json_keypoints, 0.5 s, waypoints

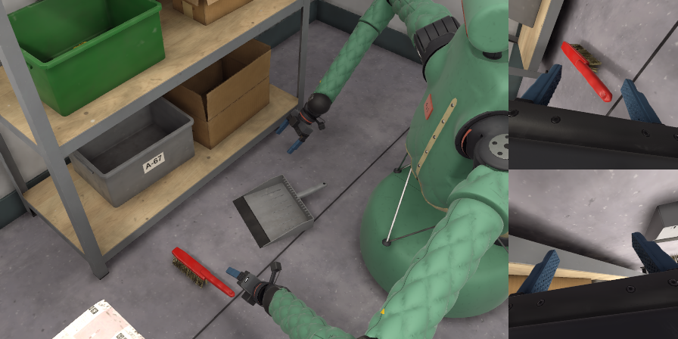R 485 -491 97, 63 15 -77, -31 95 -7, 102. L 686 151 130, 51 -69 -51, -57 17 -80, 84. Camera 664 1032 1548, -2 -69 -73, -100 5 -2
{"right": {"points": [410.0, -508.8, 189.1, 504.3, -548.8, 101.7, 466.0, -433.3, 92.7]}, "left": {"points": [624.6, 234.0, 191.3, 655.9, 160.2, 88.0, 715.4, 142.1, 171.3]}}

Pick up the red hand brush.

{"right": {"points": [380.7, -526.6, 135.6, 482.8, -563.6, 57.2, 448.3, -450.0, 49.1]}, "left": {"points": [588.8, 235.6, 147.1, 660.9, 168.9, 65.9, 692.2, 161.1, 145.6]}}
